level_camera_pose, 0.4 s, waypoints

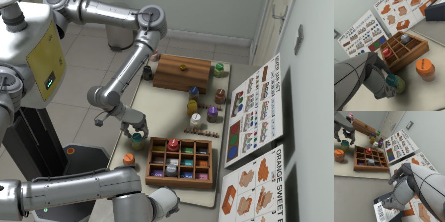R -16 905 391, -1 100 0, 70 1 72, 32, tips 13 17 134, 16 84 135, 7 47 80, -11 44 72. L -115 1032 759, 6 100 -1, -99 6 9, 27, tips 14 -20 134, 17 -79 136, 7 -47 80, -11 -44 71. Base. Camera 1099, 0 76 65, 100 0 0
R496726348499600500570501572032t500500500i500500500m500500500r500500500 L471758440506600499401506509027t500500500i500500500m500500500r500500500 B500500500

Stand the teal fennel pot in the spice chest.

R496726348499600500570500572031m500500499 L471758440506600499401506509018t501496500i500509500m501500500
